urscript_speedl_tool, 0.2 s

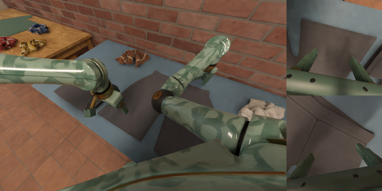R 283 406 350, 1 100 -5, 97 0 26, 110. L -116 386 205, 14 99 4, -85 10 51, 84. Base. Head -15 55. Camera 499, 0 82 57, 100 0 0

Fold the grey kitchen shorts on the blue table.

speedl(in_tool([0.000, 0.000, 0.000, 0.00, 0.00, 0.00]), a=5) # right
rq_move(0) # right
speedl(in_tool([0.009, 0.050, 0.013, 0.13, -0.04, 0.65]), a=5) # left
rq_move(67) # left
set_base([0.000, 0.000, 0.00])
set_head([0.00, 0.00])
